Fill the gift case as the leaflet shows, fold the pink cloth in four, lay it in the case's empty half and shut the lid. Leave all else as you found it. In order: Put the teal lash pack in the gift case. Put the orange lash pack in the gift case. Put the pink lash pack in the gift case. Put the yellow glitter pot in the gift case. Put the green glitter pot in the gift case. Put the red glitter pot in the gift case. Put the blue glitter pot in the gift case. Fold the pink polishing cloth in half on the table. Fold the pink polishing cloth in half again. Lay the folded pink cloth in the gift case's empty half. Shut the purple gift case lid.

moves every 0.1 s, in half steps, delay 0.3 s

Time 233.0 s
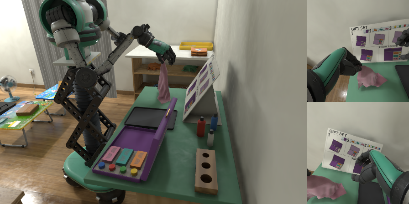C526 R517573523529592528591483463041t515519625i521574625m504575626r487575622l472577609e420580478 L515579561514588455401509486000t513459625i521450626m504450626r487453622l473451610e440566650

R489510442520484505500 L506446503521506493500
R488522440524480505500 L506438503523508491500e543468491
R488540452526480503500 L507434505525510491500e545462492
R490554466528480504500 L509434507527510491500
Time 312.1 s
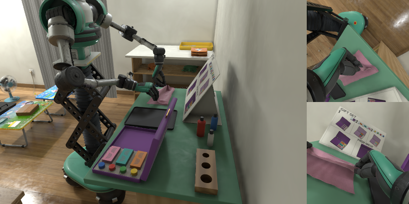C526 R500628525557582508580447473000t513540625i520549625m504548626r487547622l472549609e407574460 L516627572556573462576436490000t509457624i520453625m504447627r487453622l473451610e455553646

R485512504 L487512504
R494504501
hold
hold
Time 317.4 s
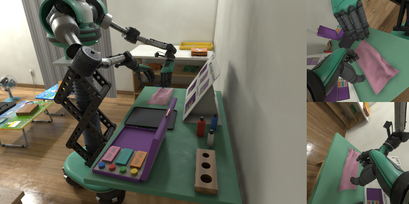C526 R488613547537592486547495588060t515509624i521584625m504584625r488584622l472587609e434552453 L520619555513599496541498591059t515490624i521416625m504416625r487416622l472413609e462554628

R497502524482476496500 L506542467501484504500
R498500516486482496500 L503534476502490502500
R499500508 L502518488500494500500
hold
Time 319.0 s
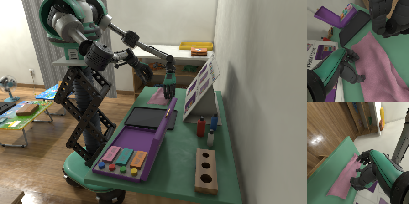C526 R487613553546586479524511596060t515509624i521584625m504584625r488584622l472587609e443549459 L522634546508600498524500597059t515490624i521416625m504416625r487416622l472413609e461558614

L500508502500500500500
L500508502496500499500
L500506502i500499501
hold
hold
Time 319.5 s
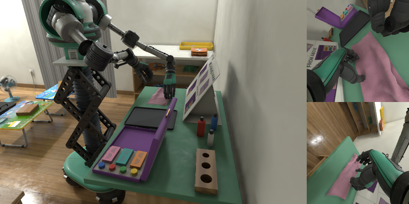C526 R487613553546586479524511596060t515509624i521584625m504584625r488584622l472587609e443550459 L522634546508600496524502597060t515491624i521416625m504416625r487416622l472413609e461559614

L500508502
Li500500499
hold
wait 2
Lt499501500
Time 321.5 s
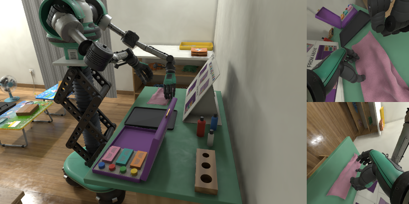C526 R487613553546586479524511596060t515509624i521584625m504584625r488584622l472587609e443550459 L522634546508600497524501597058t515489625i521416626m504417625r487419622l472417609e461559614

Lt500490498i500511499m500507500r500507500l500507500
Lt500492498i500510499m500507500r500508500l500507500
Lt500494499i500509499m500506500r500507500l500506500
Lt500495499i500509499m500506500r500505500l500505500
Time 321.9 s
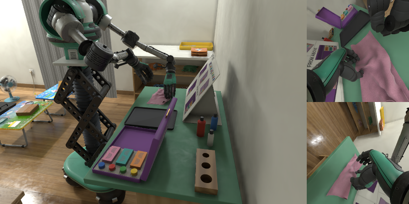C526 R487613553546586479524511596060t515509624i521584625m504584625r488584622l472587609e443550459 L522634546508600496524502597031t516471623i521425625m504424624r487424622l472422609e461559614

L500506502t500496499i500508499r500504500l500505500
Lt500495499i500508499m500505499r500504500l500505500
Li499508499r500504500
Lt500496500m500503500r500503500l501503500
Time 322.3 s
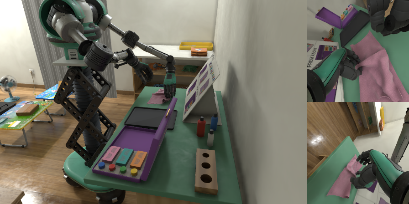C526 R487613553546586479524511596060t515509624i521584625m504584625r488584622l472587609e443550459 L522634546508600496524502597017t516464621i521432624m504432624r487432622l472430609e461559613

L501508506i500507499m500503500r500503500l501503500
Lt500497499i500507499m500503500r500503500l500503500
Lt500497499i500507499m500503500r500503500l500503500
L499506508t500497499i500508498m500503500r500503500l500503500
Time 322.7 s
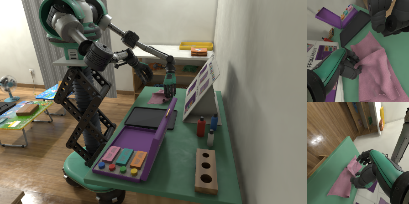C526 R487613553546586479524511596060t515509624i521584625m504584625r488585622l472587609e443550459 L522634545508600496524502597008t516459621i520436624m504437624r487437622l472435609e461559613

hold
L501508506t500497499i500507498m500503499r500502499l500502500
hold
L499506506r500501500l500501500
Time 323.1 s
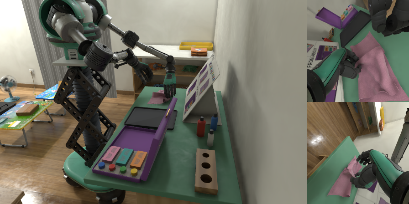C526 R487613553546586479524511596060t515509624i521584625m504584625r488584622l472587609e443550459 L522634546508600496524502597003t516457620i521439624m504440624r487441622l473439609e461559614

Lr500501500l500501500
Lm500503500
Lt500496500
Lt500496499
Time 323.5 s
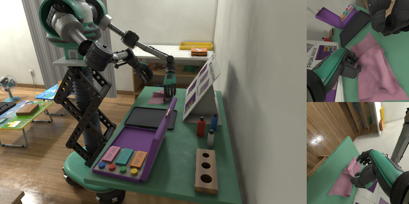C526 R487613553546586479524511596060t515509624i521584625m504584625r488584622l472587609e443550459 L522634546508600496524502597001t516457620i521440624m504440624r487442622l472441609e461559614

L499508504t500495499i499507499m500503499r500501500l500501500
Lr500502500l500502500
L501508506m501504499
L501508506t500494498i500508498r500502500l500502500
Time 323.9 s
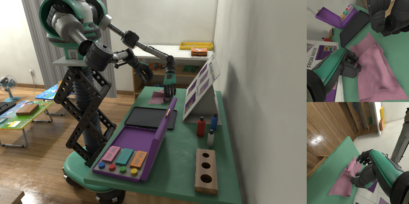C526 R487613553546586479524511596060t515509624i521584625m504584625r488584622l472587609e443550459 L522634546508600496524502597000t516456620i521440624m504441625r487443621l472441609e461559613

Lm500504499
hold
Lt500493497m500505498r500501500l500501500
L502494502502500502500i500508497
L501484504503500504500r500501500
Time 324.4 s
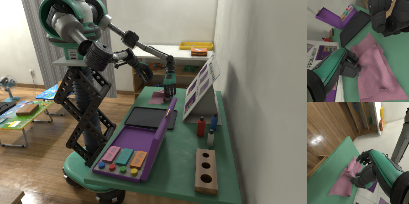C526 R487613553546586479524511596060t515509624i521584625m504584625r488584622l472587609e443550459 L522634545508600496524502597000t516456621i521442625m504442625r487446621l472444609e461559613

L501474504503500506500
L502466502501502508500
L502462498501502508500
L500462498503500508500
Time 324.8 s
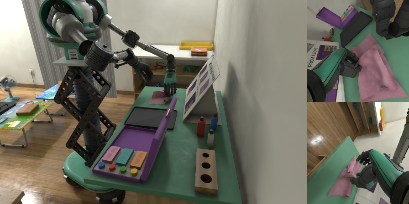C526 R488613553546586479524511596060t515509624i521584625m504584625r488584622l472587609e443550459 L522631546505600498524501597000t517456621i521442625m504443625r487447621l472445609e462557614

L500462498503500508500
L502464500503500508500
L500472500501500506500
L500486500
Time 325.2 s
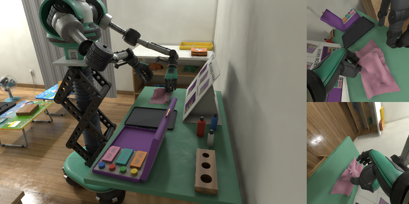C526 R487613553546586479524511596060t515509624i521584625m504584625r488584622l472587609e443549459 L522623546499600499524501597000t517456621i521442625m504443625r487447621l472445609e464554614

hold
hold
hold
hold
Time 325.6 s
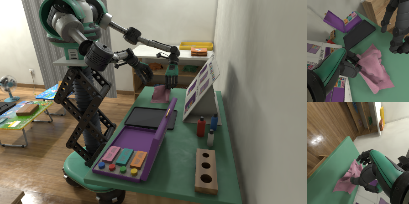C526 R487613553546586479524511596060t515509624i521584625m504584625r488584622l472587609e443550459 L522619546496600499524501597000t517456621i521442625m504443625r487447621l472445609e465553614

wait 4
L498486500
L498474500500500498500
L498468502499500496500
L496468501499500496500
L496468501499500496500
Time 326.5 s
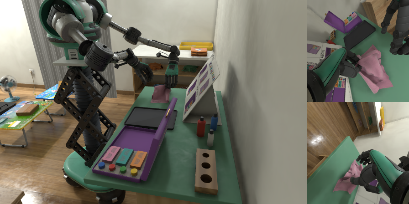C526 R487613553546586479524511596060t515509624i521584625m504584625r488584622l472587609e443550459 L522617546497600500524501597000t517456621i521442625m504443625r487447621l472445609e465553615

L496468499499500496500
L498468502499498496500e503490525
L498470500499500496500
L498482500
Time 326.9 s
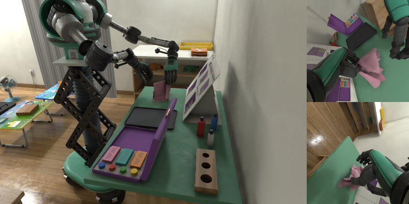C526 R487613553546586479524511596060t515509624i521584625m504584625r488584622l472587609e443550459 L521610546501600498524501597000t517456621i521442625m504443625r487447621l472445609e465552621

L498494500
hold
hold
hold
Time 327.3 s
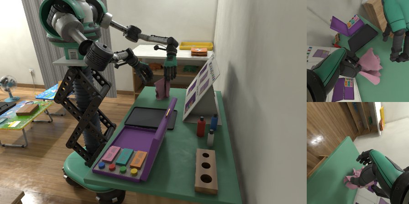C526 R487613553546586479524511596060t515509624i521584625m504584625r488584622l472587609e443549459 L521606546503600498524501597000t517456621i521442625m504443625r487447621l472445609e465551624

hold
hold
hold
hold
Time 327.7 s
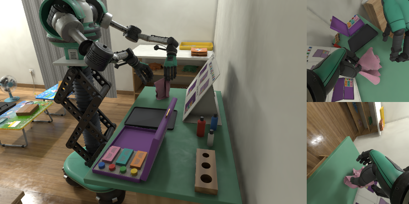C526 R487613553546586479524511596060t515509624i521584625m504584625r488584622l472587609e443549459 L521606546503600498524502597000t517456621i521442625m504443625r487447621l472445609e465551624

hold
Rt500502500i500499500 L500498500500500498500
R498500498495498489500m500499500r500495500l500495500 L502492500497498490500
R497500496491496479500t500506500i500497500 L502486500494498481500
R497500496489496474500t500503500i500498500m500498500r500499500l500500499 L502482500493500475500
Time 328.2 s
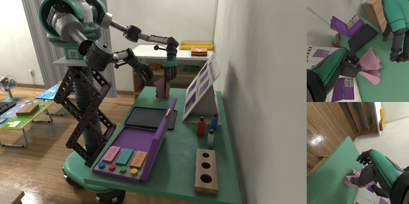C526 R487613553546586479524511596060t515509624i521584625m504584625r488584622l472587609e443549459 L521606546503600498524502597000t517456621i521442625m504443625r487447621l472445609e465551624

R497500496489496474500t500503500m500499500r500499500l500499500 L502482500493500473500
R497500496489496472500t500509500i500495500m500497500l500499500 L502484498493500475500
R499500494489496472500t500500501i500499500m501500500 L502484498493500475500
R499502494489496474500t500505500i500496500m500498500 L502484498493500475500
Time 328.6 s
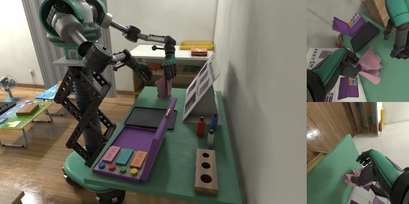C526 R488613552559577475523513596054t515513624i521582625m504583625r488581622l472583609e441552460 L522603546518598494524502597000t517456621i521442625m504443625r487447621l472445609e463552631

R499500494489496474500t500496500i500501500m500498500 L502482500493500475500
R497500496489496474500 L502484500493500475500
R497500496491498477500i500501500 L502488500495500479500
R498502498494498485500t500499500 L502492498496500487500
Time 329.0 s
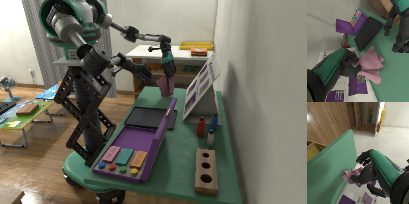C526 R488613551574562472523516596047t515518624i521578625m504581625r488580622l472582609e438556460 L524599546536593490524502597000t517456621i521442625m504443625r487447621l472445609e459554638

hold
hold
hold
hold
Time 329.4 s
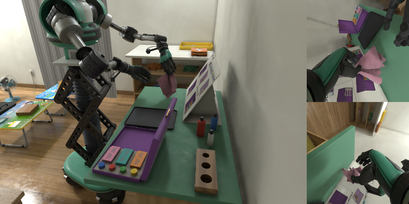C526 R488612550582549471524518596050t515514624i521579625m504580625r488580622l472582609e437558461 L524596546548587486524502597000t517456621i521442625m504443625r487447621l472445609e458554641

hold
Rt502501500i500502500l500499500
R500498500t508509501i500508500m499496501r499495500l499493501
Rt507511500m499493498r498492499
Rt507511500i500508500m500493498r498492499l499493500
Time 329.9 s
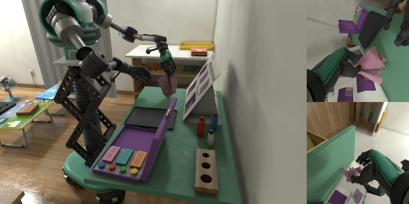C526 R488612550582549471524518596050t515514624i521580625m504580625r488580622l472581609e437558461 L525596546548587486524502597000t517456621i521442625m504443625r487447621l472445609e458554641

Rt506511499i501508499m501493498r499493498l500493500
Rt505511499i501508499m501493498r500493498l500493500
Rt505511499i501508499m501493498r501493498l500493500
Rt504511498i501508499m501493497r501493498l500493499
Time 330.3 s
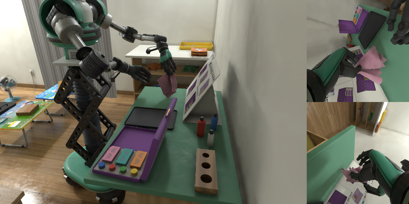C526 R488612550582549471524518596038t525528625i521590625m504571624r486570621l471572610e437558461 L525596546548587486524502597000t517456621i521442625m504443625r487447621l472445609e458554641

Rt504511497i501508498m500493497r501493498l501493499
Rt503509498i501508498m500493497r501493497l502494499
Ri500508498m500494497r501493497l502494499
Rt502502499i500507497m500494496r501494497l502494498
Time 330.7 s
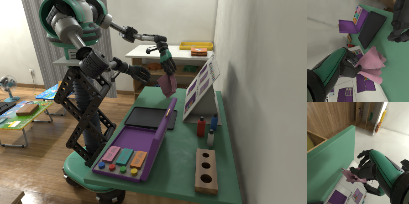C526 R488612550582549471524518596025t531542622i523601624m505562620r487561618l471563609e437558461 L525596546548587486524502597000t517456621i521442625m504443625r487447621l472445609e458554641

Ri500507497m500494496r501494497l502494498
R500500500502502500500i501507497m500494496r501494497l502494498
R496502499510506499500i501507497m500494496r501494496l502495498e496502498 L500494500502500500500
R492506497520512501500i501507497m500494496r501494496l503495498 L500490500502500502500
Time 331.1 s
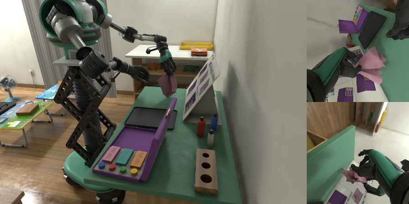C526 R488612550582549471524518596020t533547621i523611620m505554615r488553614l474555607e437558461 L525596546548587486524502597000t517456621i521442625m504443625r487447621l472445609e458554641

R489508495526518501500t501500500i500507496m500495495r500494496l503495497 L500486500501500504500
R487508494530520500500i500507496m500495495r500495496l502495497 L500484500501500504500
R487508494531520498500i500507496m501495495r501495496l502495497 L500480500501500504500
R487508494530520500500i501507496m501495495r502495496l503495497 L502478500501500506500
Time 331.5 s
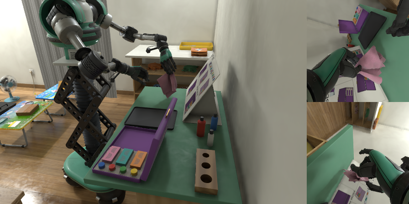C526 R486613550579554470532505595021t534547621i524620616m505546610r489545609l477548604e434560460 L525595546546588487524502597000t517456621i521442625m504443625r487447621l472445609e458554640

R486508496530520500500i501506495m500495495r502495496l503495497 L502478500501500506500
R486508496530520500500i501505496m500496495r501495495l503495496 L502478500501500506500
R487508494531520498500i501506495m500496495r501496495l503496496e480514501 L500476500501500506500
R487510492531520498500i501506495m500496495r501496495l503496496 L500476498501500506500
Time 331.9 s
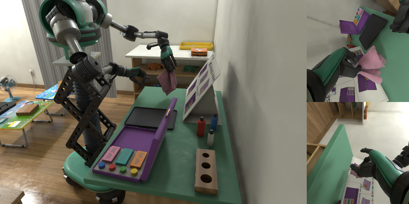C526 R483616549574561472546484588023t534547621i525629611m506540603r490538604l479541600e427564459 L525591546543590488524501597000t517456621i521442625m504443625r487447621l472445609e460552639

R487510494530520500500i500505495m500496495r500496495l503496496 L500476498501500506500
R487508494530520500500m500496495r500496495l504497496 L502476498501500506500
R487508494532520500500t503501499m500497495r500496495l505497496 L502478500503500506500
R487508494530520500500t505501499m500497495r500496495l506497495 L500476500503500506500e513482496
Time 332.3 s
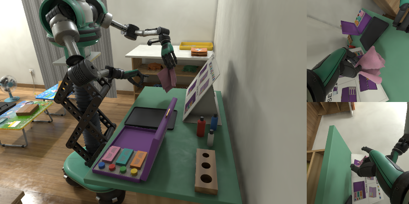C526 R480618547571567476558465574023t534547621i526637604m505534596r492533598l481535595e422567459 L525586545538592489524502597000t517456621i521442625m504443625r487447621l472445609e462549638

R489508495530520500500m500497494r500497495l506498495 L500476500501500506500e510482497
R489508495530520500500t504499499m500497494r500497495 L502478500501500506500
R487510494530520500500t504498499m500498494r500497494l506500497 L502476500501500506500
R485510494530522500500m500498495r500497494l506500497 L500478500501500506500
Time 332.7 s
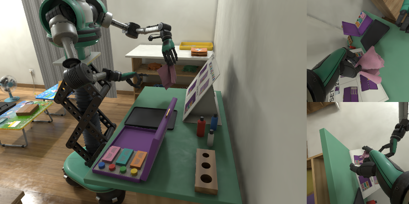C526 R477620546567572482568450554021t539548620i525638603m505530590r492528591l482531591e417571460 L525581545534594490524501597000t517456621i521442625m504443625r487447621l472445609e464546637

R487508494531522498500t503499499m500499496r500497494l506500497e485512510 L500478500501500506500
R487508494531520498500t503499499m500500497r500497494e487510508 L502482500501500506500
R487510494530520500500r500498495l505501498 L502484500501500504500
R487510494530520500500t502500499m500501498r500499496l505501498 L500486498501500504500
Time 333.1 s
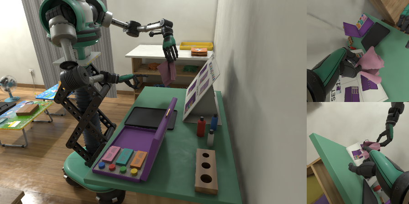C526 R474622545565575489574440529022t543546619i525638603m506527583r492525586l483529588e413574462 L525576546530595491524502597000t517456621i521442625m504443625r487447621l472445609e466544636

R489508495526516501500t502500499m500501498r500499496 L500488500
R491506495520514501500m500501498l506501498 L500492500500500502500
R494504497510508499500t501501499m500501498r500499496l505501498 L500494500
Rt501501499m500501498
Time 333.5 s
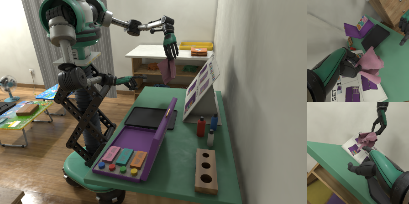C526 R472624544564577498577436505022t546546617i525638603m506528580r492525582l483529586e409576464 L525573545527596492524502597000t517456621i521442625m504443625r487447621l472445609e467542634

R500500500500500500500t501501499m500501498r499500497l505501498
Rt501501499m500501498r499500497l505501498
Rt501502499m500501498l505501497 L500500500
Rm500501498r499500497
Rm500501498l505501497
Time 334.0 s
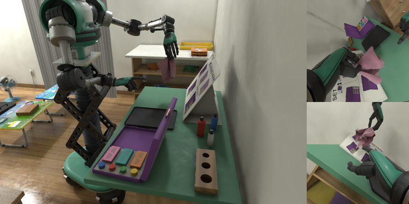C526 R471625544564577499577436499021t548548615i525638603m506531574r492525577l484529583e408576464 L525573545526596492524502597000t517456621i521442625m504443625r487447621l472445609e467542634

R502498500m500501498r500500497
R522500499499500490500m500501498l506501497
R549502498499500478500m500501498r499500497l506500497
R567502496500500472500m500501498r499500497l505501497
R573502495500500470500m500501499l505501497e535506527
R573500497500500468500m500501499r499500497e539506529
R569498497500500470500m500501499r499500497l505501497e534506533
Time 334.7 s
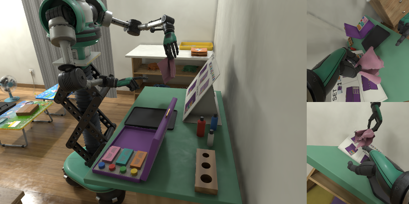C526 R478625544572570499570428499022t548549615i525638603m506532572r492526575l484529582e411577467 L525573545526596492524502597000t517456621i521442625m504443625r487447621l472445609e467542634

R555494497498500482500m500501499r499500497l505501497
R536490499499500492500m500501499r499500497l505500497
R526490499m500501499r499501498l505500496
R522488499m500501499r499501498
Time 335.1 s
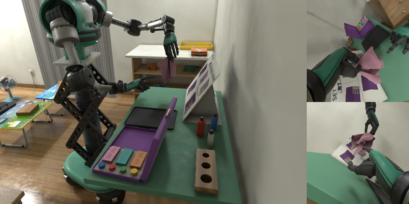C526 R494624543585552498552415499022t548549615i525638603m506534570r492527573l484529580e418578473 L525573545526596492524502597000t517456621i521442625m504443625r487447621l472445609e467542634

R524488499m500501499r499501498
R524488499m500501499r499501498l505501497
R524488499m500501499r499501498
R524488499m500502499r499501498l505501497
